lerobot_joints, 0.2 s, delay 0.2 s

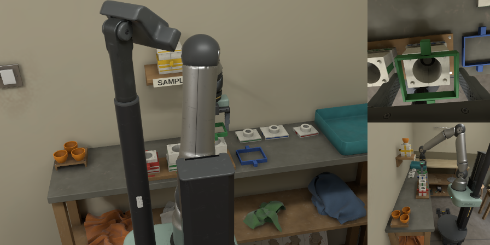R joints 30 10 14 116 -3 54 -14, 438 -125 144, 1 0 -100, -1 -100 0, 89. Torso joints 475. Base. Camera -904 127 936, 87 -10 -49, -14 -99 -6
{"j1.pos": 29.8, "j2.pos": 9.6, "j3.pos": 13.6, "j4.pos": 115.9, "j5.pos": -2.9, "j6.pos": 54.3, "j7.pos": -14.3, "grip.pos": 81, "t1.pos": 475.1, "forward.pos": 0.0, "left.pos": 0.0, "turn_left.pos": 0.0}

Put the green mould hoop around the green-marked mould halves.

{"j1.pos": 20.5, "j2.pos": 8.3, "j3.pos": 18.3, "j4.pos": 121.2, "j5.pos": -3.2, "j6.pos": 50.7, "j7.pos": -0.4, "grip.pos": 72, "t1.pos": 475.1, "forward.pos": 0.0, "left.pos": 0.1, "turn_left.pos": 0.0}
